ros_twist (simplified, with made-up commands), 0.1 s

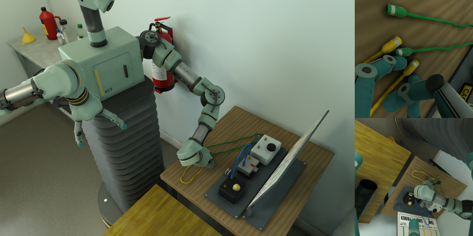R 339 -187 1277, -15 22 -96, -20 95 25, 142, tips 0 -82 147, 71 41 147, -71 41 147. L 422 248 821, -12 67 -73, -12 72 68, 30, tips 0 -29 102, 17 -10 146, -18 -11 147. Base. Camera 1003 -361 1890, -58 43 -69, 63 78 -4

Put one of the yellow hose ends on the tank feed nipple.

right_twist: {linear: {x: -0.003, y: -0.002, z: 0.001}, angular: {x: 0.00, y: 0.00, z: 0.00}}
right_gripper: {position: 0.142}
right_thumb: {thumb_x: 0.000, thumb_y: 0.000, thumb_z: 0.000}
right_index: {index_x: 0.000, index_y: 0.000, index_z: 0.000}
right_middle: {middle_x: 0.000, middle_y: 0.000, middle_z: 0.000}
left_twist: {linear: {x: 0.000, y: -0.007, z: -0.002}, angular: {x: 0.00, y: 0.00, z: 0.00}}
left_gripper: {position: 0.031}
left_thumb: {thumb_x: 0.000, thumb_y: 0.000, thumb_z: 0.000}
left_index: {index_x: 0.000, index_y: 0.000, index_z: 0.000}
left_middle: {middle_x: 0.000, middle_y: 0.000, middle_z: 0.000}
cmd_vel: {linear: {x: 0.000, y: 0.000}, angular: {z: 0.00}}
